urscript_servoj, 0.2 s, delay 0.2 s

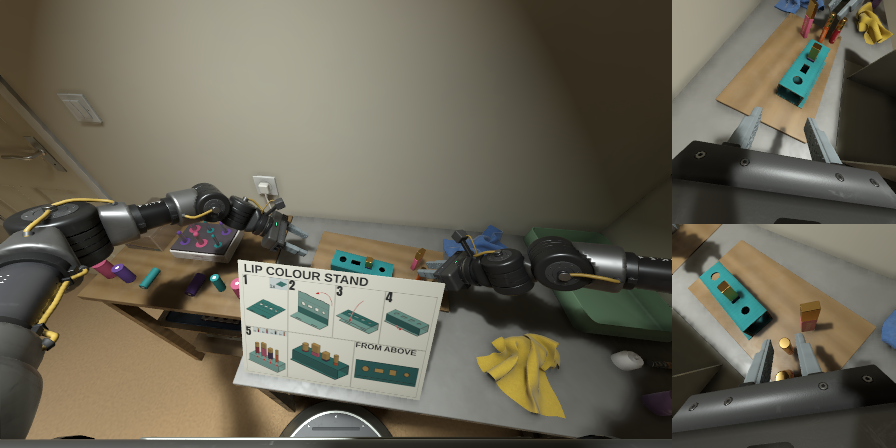R joints 80 64 -110 125 -23 -27 -91, 492 -259 905, 51 43 -75, 64 -76 0, 31. L joints 76 36 -96 84 -36 22 -125, 580 101 912, 2 -77 -64, -100 -3 0, 60. Torso joints 764. Base. Camera 131 0 1462, 70 0 -72, 0 -100 0
servoj([1.3973, 1.1111, -1.9241, 2.1777, -0.3959, -0.4643, -1.5853]) # right
rq_move(182) # right
servoj([1.3321, 0.6254, -1.6736, 1.4746, -0.6245, 0.3927, -2.1896]) # left
rq_move(117) # left
set_torso([0.764])
set_base([0.000, 0.000, 0.0000])

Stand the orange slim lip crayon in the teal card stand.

servoj([1.3296, 1.0719, -1.9247, 2.1170, -0.3271, -0.4701, -1.6398]) # right
set_base([0.000, 0.000, 0.0004])
